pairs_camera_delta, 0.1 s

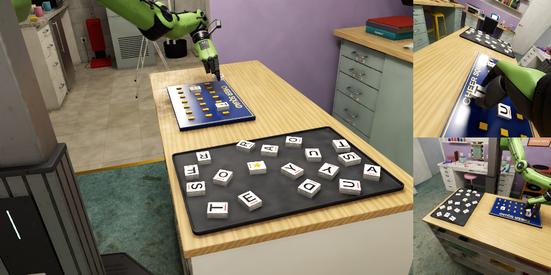R 41 -231 1243, 30 84 45, 10 44 -89, 15, tips 15 26 124, 15 67 125, 7 45 64, -10 43 56. Base. Camera 1344, -7 -88 -48

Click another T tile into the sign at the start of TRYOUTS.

position x=+1 y=+0 z=+0 grip=-15 thumb thumb_x=+1 thumb_y=+17 thumb_z=-5 index index_x=+2 index_y=-16 index_z=-4 middle middle_x=+0 middle_y=+0 middle_z=+0 ring ring_x=+0 ring_y=+0 ring_z=+0 | base forward=+0 left=+0 turn_left=+4.1
